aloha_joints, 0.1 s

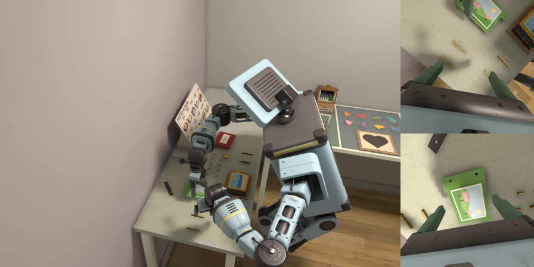R joints 111 1 -94 79 -96 84 85, 487 63 51, 0 0 -100, -12 -99 0, 110. L joints 93 74 -68 131 -92 73 -12, 407 259 114, 14 -32 -94, -92 -38 -1, 106. Torso joints 400. Base. Camera 333 1130 1222, 10 -78 -61, -99 -13 0
[1.631, 1.285, -1.192, 2.283, -1.605, 1.274, -0.215, 0.97, 1.931, 0.025, -1.643, 1.384, -1.673, 1.474, 1.485, 1.00, 0.400, 0.000, 0.000, 0.000]

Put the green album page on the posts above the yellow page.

[1.630, 1.285, -1.192, 2.283, -1.604, 1.273, -0.216, 0.97, 1.915, 0.026, -1.659, 1.394, -1.686, 1.465, 1.488, 1.00, 0.400, 0.000, 0.000, 0.000]
